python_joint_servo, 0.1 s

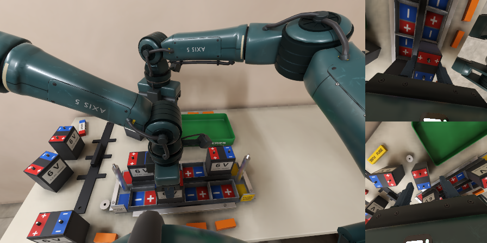R joints 104 10 -107 72 -71 82 -93, 517 -20 146, -2 0 -100, -47 -88 1, 67. L joints 114 6 -117 113 -75 60 2, 321 -17 86, -1 0 -100, -100 9 1, 47. Torso joints 350. Base. Head -10 42. Camera 112 -14 485, 73 -13 -67, -17 -98 0
right.servo_j([1.820, 0.177, -1.867, 1.263, -1.240, 1.424, -1.627])
right.gripper.move(0.067)
left.servo_j([1.985, 0.102, -2.042, 1.977, -1.307, 1.044, 0.039])
left.gripper.move(0.047)
torso.move(0.350)
base.move(0.000, 0.000, 0.000)
head.move(-0.175, 0.733)

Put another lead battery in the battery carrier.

right.servo_j([1.811, 0.136, -1.860, 1.231, -1.242, 1.423, -1.614])
left.servo_j([1.986, 0.104, -2.040, 1.977, -1.305, 1.046, 0.037])
left.gripper.move(0.037)
